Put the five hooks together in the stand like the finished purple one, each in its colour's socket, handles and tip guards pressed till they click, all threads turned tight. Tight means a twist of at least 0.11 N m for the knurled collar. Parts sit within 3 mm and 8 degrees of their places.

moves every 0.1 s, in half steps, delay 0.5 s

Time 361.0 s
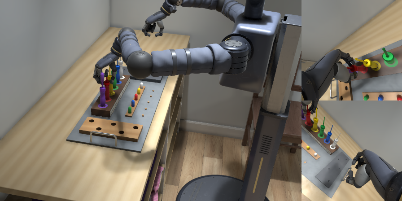C530 R509654683500600500400500498011t517528606i518566608m506544574r490540566l479539559e601618727 L460675597510599487599491507022t515472624i524435625m507435625r490460566l479461559e497622525

L504500499502606499500t501486496i499507498l501500497
L503500498502606499500i499508498r500500497l501500498e521490443
L502500499500602500500i499509498m500506498r500500497l501500498
L502500499500594500500t500488497l500500498
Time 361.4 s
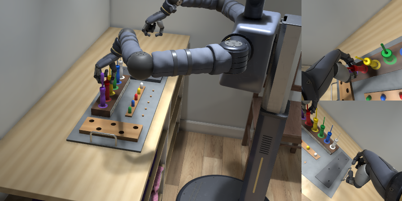C530 R509654683500600500400500498011t517528606i518566608m506544574r490540566l479539559e601618727 L460675597507599485599491487019t515471624i523437625m506438624r490460565l479461559e498622521

L502500499502588499500t499488497r500500497l500500498
L500500497502586499500
L500502497502588499500r500499497l500499498
L499502498502590499500e490508524
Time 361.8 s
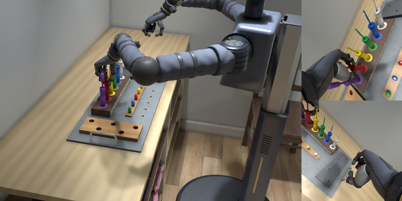C530 R509654683500600500400500498011t517528606i518566608m506544574r490540566l479539559e601618727 L460675596494598483560490421016t516469623i524436625m506438624r490460562l479461556e502621509

L499502498500594500500
L499502498501600502500r500499499l500499499e478506558
L499502498500608500500
L498502497500616500500
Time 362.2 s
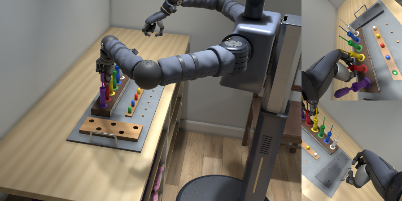C530 R509654683500600500400500498011t517528606i518566608m506544574r490540566l479539559e601618727 L460676596486599492490491401016t516469624i524437625m506438625r490459558l479460553e503624508

L497502500500618500500t499487496r500499499l500499499
L497502500498616501500e484488608
L497500500498578501500
L499500498498532501500
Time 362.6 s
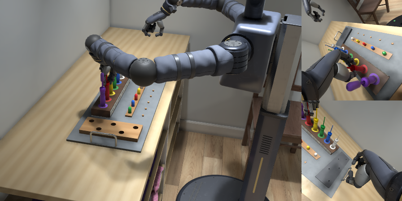C530 R509654683500600500400500498011t517528606i518566608m506544574r490540566l479539559e601618727 L460676596484599503431491428016t515469624i524437625m506438625r490459557l478459552e498625520

hold
Lt499489497i498507498r499499499
Lt499490497i498506498m501505498
hold
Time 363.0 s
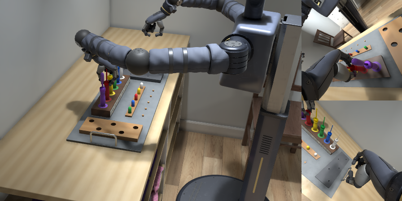C530 R509654683500600500400500498011t517528606i518566608m506544574r490540566l479539559e601618727 L460676596491599514400492497016t515469624i524437625m506438625r490458556l478458551e495624540

L498500501500496500500t500494499i499504499m500503499
L498500501500486500500t500499500i500501500m499501500
L500500500500466500500t500501500i500499500m499499500
L503500500500432500500t500502500i500498500m500497500
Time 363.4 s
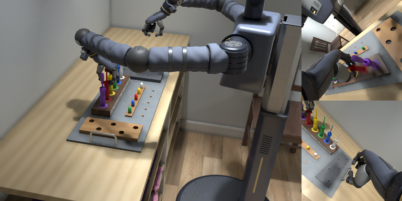C530 R509654683500600500400500498011t517528606i518566608m506544574r490540566l479539559e601618727 L460676596491599514400491500016t514469624i524437625m506438625r490457556l478458551e495624540

L503500500500406500500t501502500i500497500e513504412
L502500499500396500500m500498500
L503498500500394500500
L502498503500392500500e523490422
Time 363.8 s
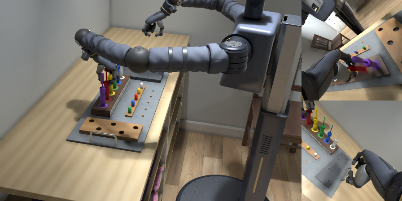C530 R509654683500600500400500498011t517528606i518566608m506544574r490540566l479539559e601618727 L460676596489599513401491487019t514471624i524436626m505437625r490457556l478458551e495624538

L501498504501396502500
L502500503501404502500i500499500r500501501
L501500502503410500500l500501501e514476465
L500498503503412500500r500501502
